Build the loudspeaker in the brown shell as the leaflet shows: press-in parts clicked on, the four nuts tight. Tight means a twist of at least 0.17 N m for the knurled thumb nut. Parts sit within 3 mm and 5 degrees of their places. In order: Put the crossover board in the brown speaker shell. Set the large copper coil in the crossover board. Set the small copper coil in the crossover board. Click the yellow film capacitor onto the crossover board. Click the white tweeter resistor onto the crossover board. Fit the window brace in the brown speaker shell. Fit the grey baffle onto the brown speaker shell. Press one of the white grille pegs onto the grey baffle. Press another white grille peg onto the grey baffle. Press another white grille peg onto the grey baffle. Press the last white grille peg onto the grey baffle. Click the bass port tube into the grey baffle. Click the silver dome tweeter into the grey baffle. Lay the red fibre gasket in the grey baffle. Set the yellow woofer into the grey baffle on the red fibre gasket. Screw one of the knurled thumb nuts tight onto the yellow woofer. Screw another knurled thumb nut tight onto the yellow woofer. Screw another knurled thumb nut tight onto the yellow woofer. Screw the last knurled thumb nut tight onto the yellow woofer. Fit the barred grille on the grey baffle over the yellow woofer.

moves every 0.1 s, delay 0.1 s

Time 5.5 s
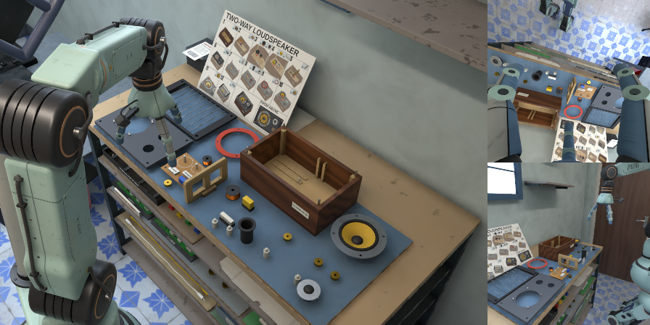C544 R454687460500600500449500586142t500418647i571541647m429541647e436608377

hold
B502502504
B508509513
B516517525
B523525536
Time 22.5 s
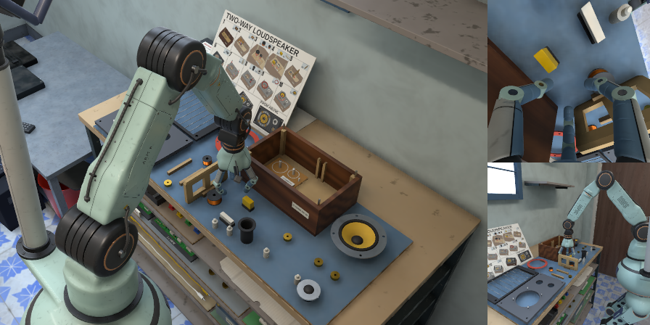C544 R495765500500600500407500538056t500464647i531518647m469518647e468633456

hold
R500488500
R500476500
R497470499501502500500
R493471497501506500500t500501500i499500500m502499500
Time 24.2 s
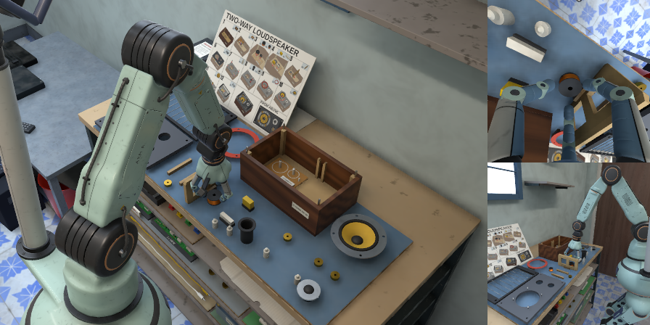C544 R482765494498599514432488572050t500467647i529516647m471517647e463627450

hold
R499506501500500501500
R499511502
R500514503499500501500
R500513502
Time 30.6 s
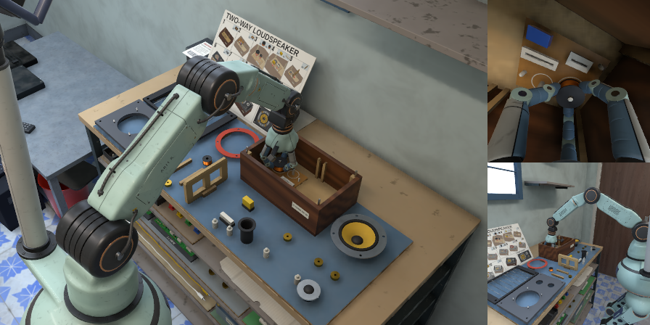C544 R530767525503600507438496578031t500478646i522513645m480511645e483655465

Rt501513494i482489491m516494493
Rt500504498i494496497m506498498
Rt500499500i501500500m499500500
Rt500497500i502501500m497501500
Rt500495500i504502500m496502500
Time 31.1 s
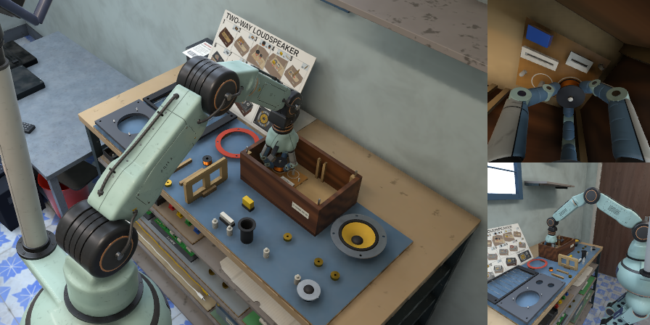C544 R530767525503600507438496578034t500477646i523513646m479512646e484655465

Rt500490500i507504500m493505500
R500500500t500492501i506504501m493505500
Ri502502501m496504501
R500498500m497502501
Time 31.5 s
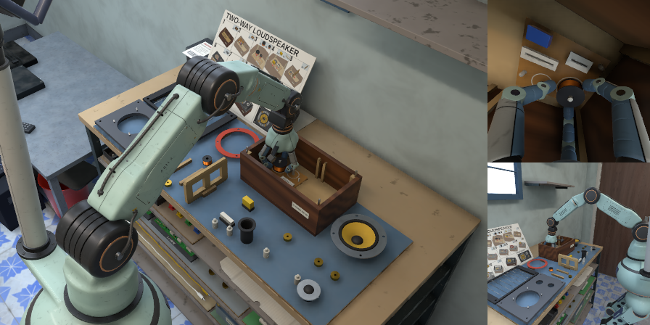C544 R530767525503600507438496578049t500468646i529517646m473515646e483655465

R500486501
R500472501m498501500
R500458500
R499450500t500505500i496497500m503498500
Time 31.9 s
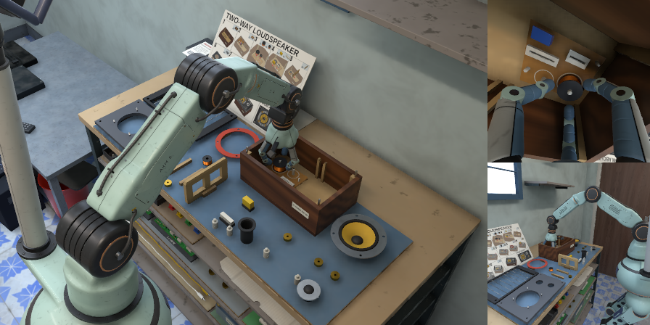C544 R530761525503600507438496578052t500466647i529517647m471517647e482652464

R492452502t500505499i494496498m508495498
R482460504499500501500t500512496i485491494m516490494
R469474506498499501500t500503499i497498499m503498499
R457487507498498501500t500508498i491495497m508495497
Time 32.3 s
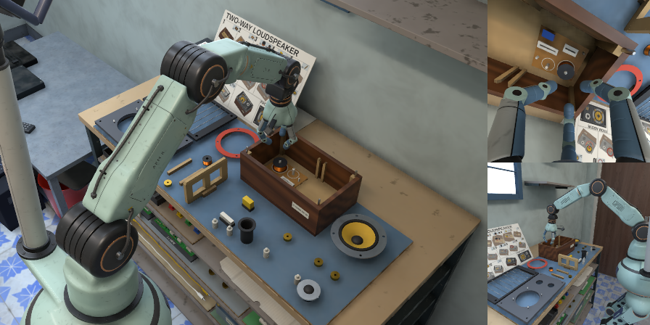C544 R526741525503600507438496578036t500473645i522513645m478513645e477642459

R450496508498498501500t500495502i506504503m494504503
R447500509498498501500
R446503509497498501500i507504503m493504503
R447504509498497501500t500498501
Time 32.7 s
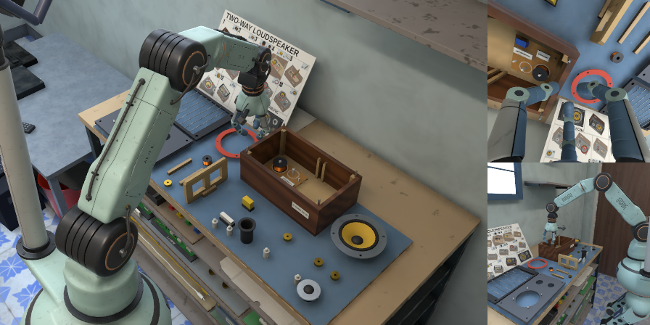C544 R506738529502600505436498577036t500473646i522513645m478513645e467636459

R447505509498497501500
R449507509498498501500
R458515507498499501500
R470524505499499501500
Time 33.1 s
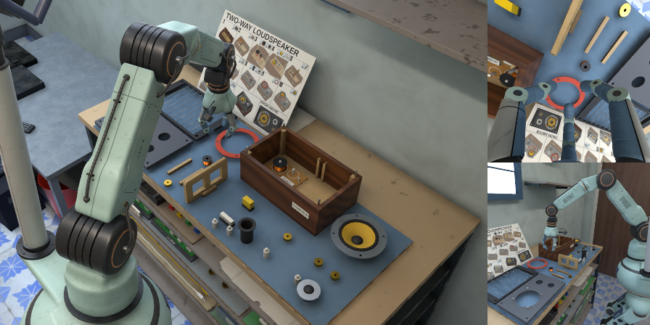C544 R483740533501600501433500574042t500471647i525515647m475515647e457634462

R482534503
R492539501500499501500
R498540500
R500537500500500500500
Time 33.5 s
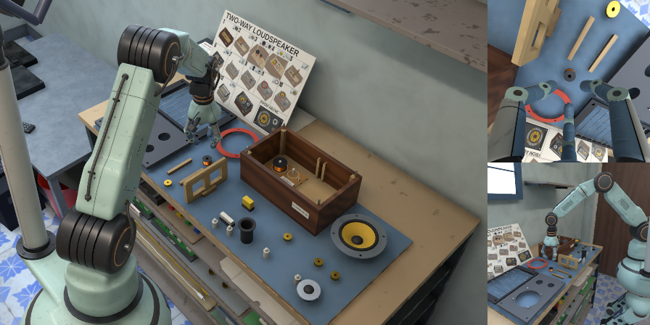C544 R474754534500600500432500573042t500471647i525515647m475515647e456639468

R500524500
R500511500
hold
R500501499
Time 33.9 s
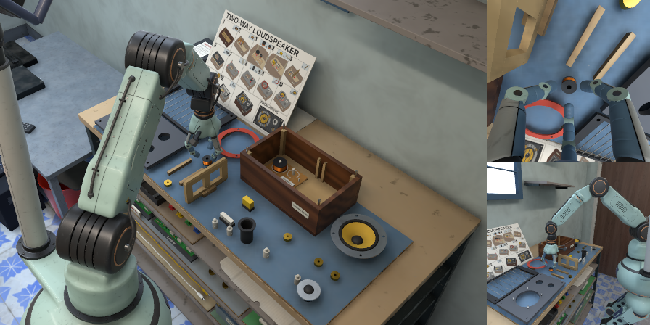C544 R474765534500600500432500573042t500471647i525515647m475515647e457644473

R500500500
hold
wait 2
R500505500
R500511500
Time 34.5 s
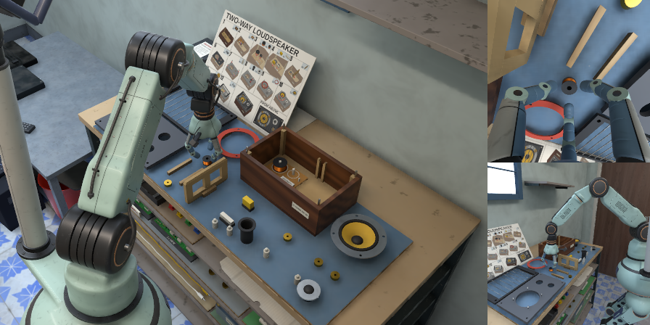C544 R474765534500600500432500573042t500471647i525515647m475515647e457645473

R500514501
R500513501
R500509500
R500505500
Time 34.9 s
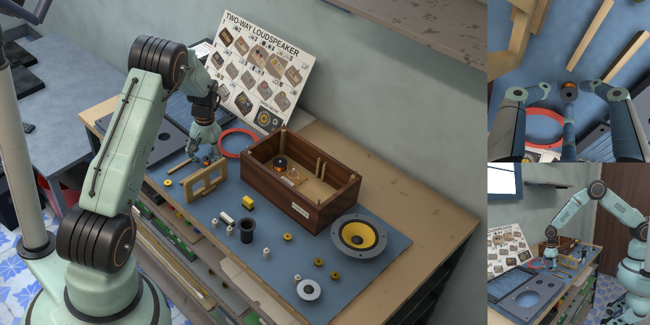C544 R474771534500600500432500573042t500471647i525515647m475515647e458648475

hold
hold
Rt500505500i496497500m504497500
hold
Rt500505500i496497500m505497500
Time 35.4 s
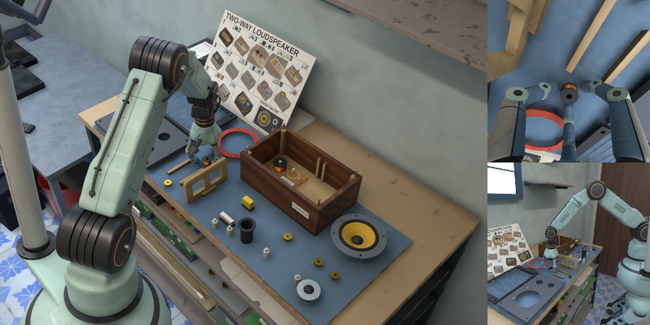C544 R474772534500600500432500573040t500472647i524514647m475514647e458648475

Rt500505500i495498500m505497500
Rt500505500i495498500m505498500
Rt500505500i495498500m505497500
Rt500505500i496497500m505497500
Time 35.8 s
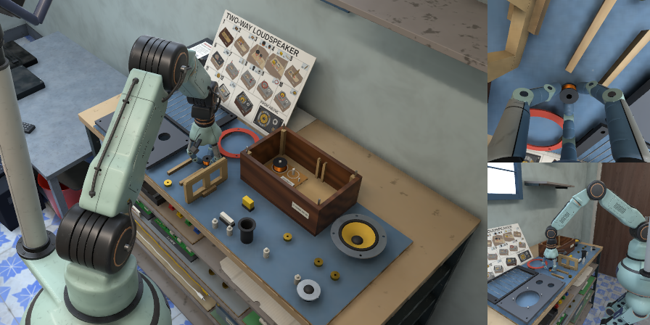C544 R474772534500600500432500573027t500479647i519511647m481511647e458648475

Rt500501499i498499499m502499499
Rt500506497i491495495m509495495
Rt500512494i484491490m516491490
Rt500516492i480489488m520489488
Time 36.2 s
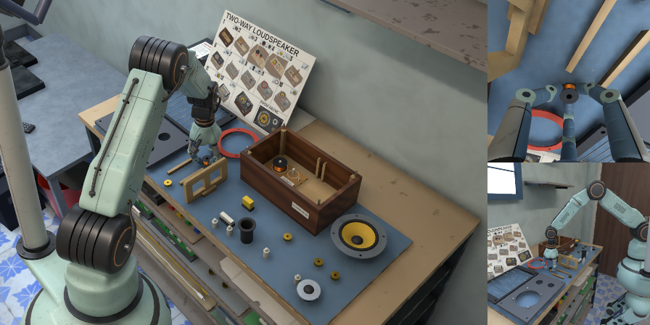C544 R474772534500600500432500573022t500481646i517510647m484509647e458648475

hold
Rt500514493
hold
hold
R500485500
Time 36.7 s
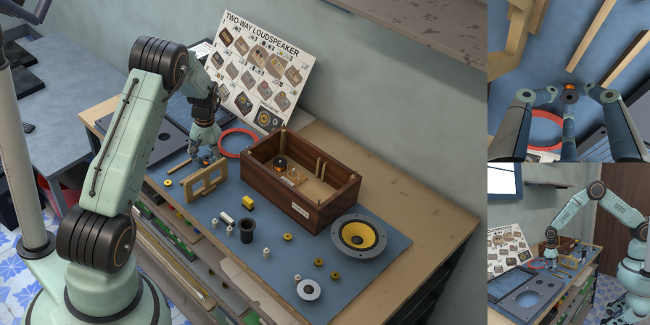C544 R474772534500600500432500573019t500483645i515509646m485508646e458648475

R501468500
R501454500
R502449499500499500500
R510452498500498500500
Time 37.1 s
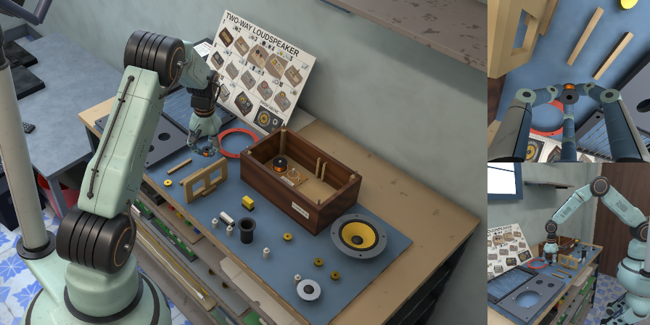C544 R474760534500600500432500573019t500483645i515509646m485508646e456642471

R521459495500498500500
R535472491500496499500
R546485488501495498500
R553493487501494498500
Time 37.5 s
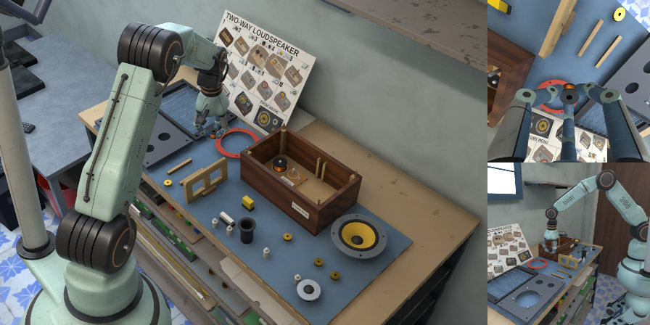C544 R480743533501600501430500572019t500483645i515509646m485508646e458634463

R555497486501493498500
R554499486500494498500
R554498486500494498500
R555498486501494498500
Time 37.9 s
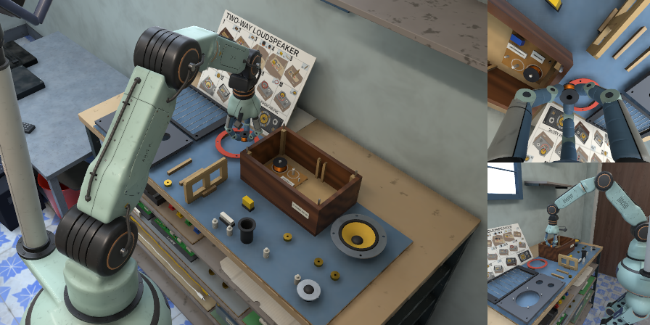C544 R506740526503600502423501564019t500483645i515509646m485508646e467636459

R555499486501494497500i481488489m519491489
R551501487500494497500
R547507488500494498500
R533520491500496498500
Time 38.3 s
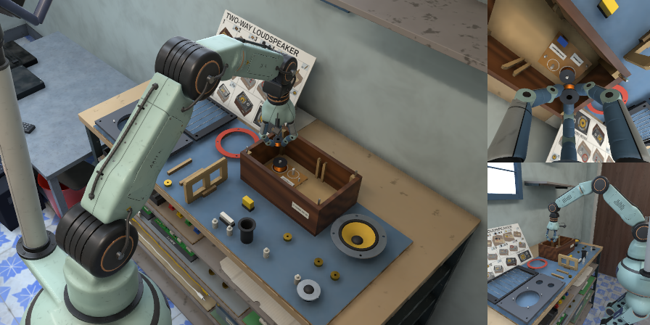C544 R529740520506600503417503556019t500483645i516509646m485509646e477640457

R519532495
R508538498500499499500
R502537500
R500525500
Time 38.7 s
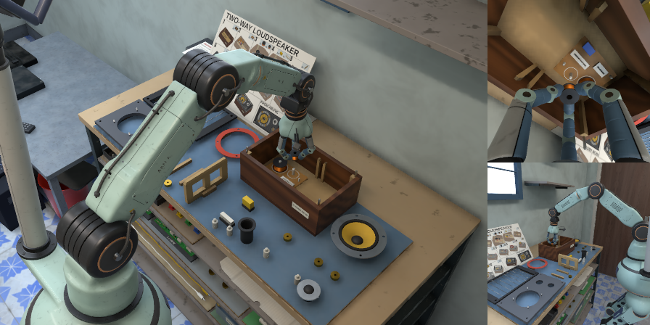C544 R539752518507600504415504553019t500483645i516509646m485509645e484649459

R499511500
R499503500
hold
hold
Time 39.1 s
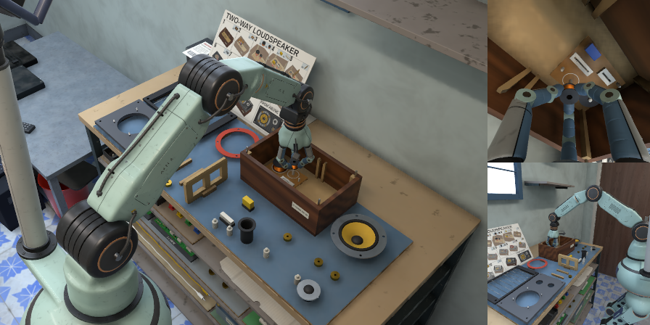C544 R539759518507600504415504553019t500483645i516509646m485509645e485652461

hold
R500501499501500501500
R499503499501500502500
R499509500
R500514500
